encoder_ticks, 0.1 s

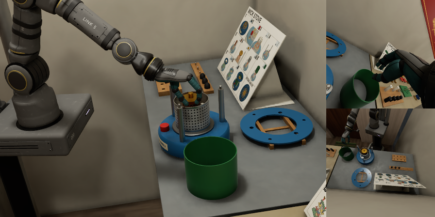R joints 10 11 -5 117 -35 -6 38, 563 -106 234, 34 -3 -94, 91 -24 34, 22, tips 12 22 105, 20 57 106, 5 57 105. Torso joints 567. Base. Camera 679 -1088 734, -17 87 -46, 98 14 -10
2157,2177,1988,3374,1649,1983,2482,22,12,22,105,20,57,106,5,57,105,567,0,0,2048

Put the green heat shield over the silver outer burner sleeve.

2265,2139,2018,3454,1670,1809,2376,22,12,22,105,20,57,106,5,57,105,567,0,0,2048
